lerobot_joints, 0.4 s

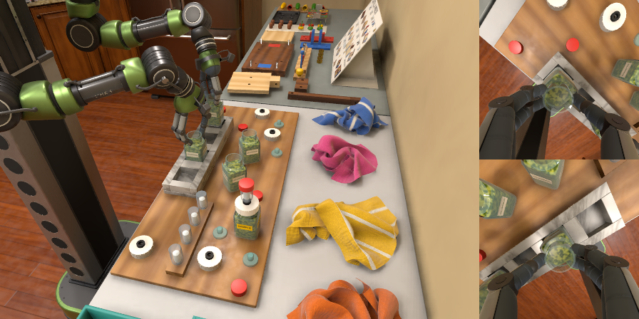R joints -35 -5 104 18 -63 150, 404 37 119, 0 -1 -100, -48 -88 1, 36, tips 0 -27 145, 12 26 147, -12 26 146. L joints 10 -15 118 34 -81 120, 404 215 147, 1 0 -100, 64 -77 0, 36, tips 0 27 146, 12 -26 146, -12 -27 146. Torso joints 825. Base. Camera 740 -679 650, -21 75 -63, 97 25 -3
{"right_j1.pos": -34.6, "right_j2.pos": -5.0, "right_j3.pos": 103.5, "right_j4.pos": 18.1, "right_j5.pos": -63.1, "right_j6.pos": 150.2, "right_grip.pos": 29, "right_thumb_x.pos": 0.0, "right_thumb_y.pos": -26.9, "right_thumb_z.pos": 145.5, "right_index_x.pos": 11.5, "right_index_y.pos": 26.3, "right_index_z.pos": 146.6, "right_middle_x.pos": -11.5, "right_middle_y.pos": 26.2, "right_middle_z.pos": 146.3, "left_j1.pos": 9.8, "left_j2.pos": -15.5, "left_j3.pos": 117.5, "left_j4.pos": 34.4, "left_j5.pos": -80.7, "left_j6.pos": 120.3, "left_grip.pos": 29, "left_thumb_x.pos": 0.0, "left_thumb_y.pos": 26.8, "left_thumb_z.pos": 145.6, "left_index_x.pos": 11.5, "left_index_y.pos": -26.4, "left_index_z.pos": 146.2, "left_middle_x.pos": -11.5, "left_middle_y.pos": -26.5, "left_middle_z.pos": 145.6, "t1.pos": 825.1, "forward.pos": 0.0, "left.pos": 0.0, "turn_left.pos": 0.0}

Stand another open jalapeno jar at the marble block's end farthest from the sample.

{"right_j1.pos": -34.6, "right_j2.pos": -5.0, "right_j3.pos": 103.6, "right_j4.pos": 18.1, "right_j5.pos": -63.2, "right_j6.pos": 150.3, "right_grip.pos": 17, "right_thumb_x.pos": 0.0, "right_thumb_y.pos": -12.5, "right_thumb_z.pos": 141.8, "right_index_x.pos": 11.5, "right_index_y.pos": 13.6, "right_index_z.pos": 143.4, "right_middle_x.pos": -11.5, "right_middle_y.pos": 14.4, "right_middle_z.pos": 143.3, "left_j1.pos": 9.8, "left_j2.pos": -15.6, "left_j3.pos": 115.9, "left_j4.pos": 34.6, "left_j5.pos": -79.2, "left_j6.pos": 119.3, "left_grip.pos": 17, "left_thumb_x.pos": 0.0, "left_thumb_y.pos": 12.5, "left_thumb_z.pos": 141.9, "left_index_x.pos": 11.5, "left_index_y.pos": -15.2, "left_index_z.pos": 143.5, "left_middle_x.pos": -11.5, "left_middle_y.pos": -15.5, "left_middle_z.pos": 143.6, "t1.pos": 825.3, "forward.pos": 0.0, "left.pos": 0.0, "turn_left.pos": 0.0}
